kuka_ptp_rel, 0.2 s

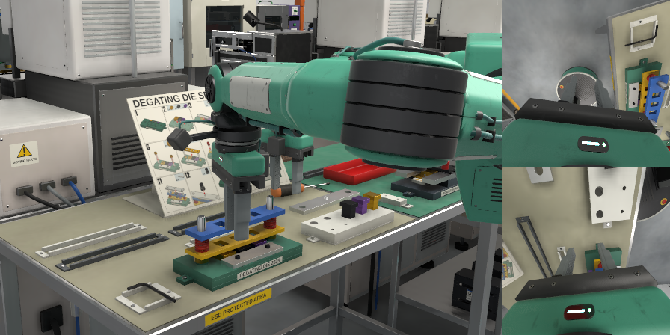R joints 87 32 -90 114 -92 89 16, 495 -86 113, -1 0 -100, -91 41 1, 46. L joints 124 71 -122 125 -81 85 -92, 455 350 180, 0 1 -100, 61 -79 -1, 35. Torso joints 607. Base. Camera 158 1202 522, 30 -92 -27, -95 -31 1

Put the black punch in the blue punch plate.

R: PTP_REL {A1 -0.13, A2 0.19, A3 -0.02, A4 -0.27, A5 0.00, A6 -0.14, A7 -0.46}
L: PTP_REL {A1 -0.19, A2 -0.53, A3 0.00, A4 -0.30, A5 0.11, A6 -0.15, A7 0.14}
SET_base({forward -29.7, left 34.3, turn_left -3.17})
